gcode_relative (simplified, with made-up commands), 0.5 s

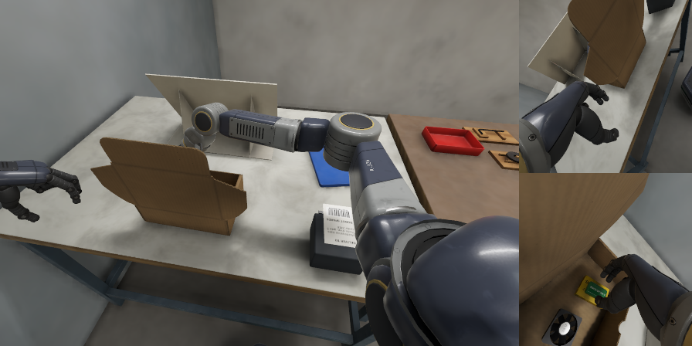R 588 -24 848, 0 0 -100, 38 92 0, 37, tips 15 21 125, 24 73 125, 6 72 125, -10 41 58, -22 41 53. L 567 235 934, 0 0 -100, -30 95 0, 61, tips 15 -9 124, 24 -84 125, 6 -84 125, -10 -40 66, -21 -39 59. Base. Head -26 45. Camera 108 -35 1333, 63 -31 -71, -44 -90 0

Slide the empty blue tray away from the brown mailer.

T1 G91 G1 X-0.1 Y0.0 Z40.0 A0.0 B0.0 C0.0 S36.3
T1 M100 (ring) 0.1 -0.3 1.9
T1 M100 (little) 0.3 -0.7 2.6
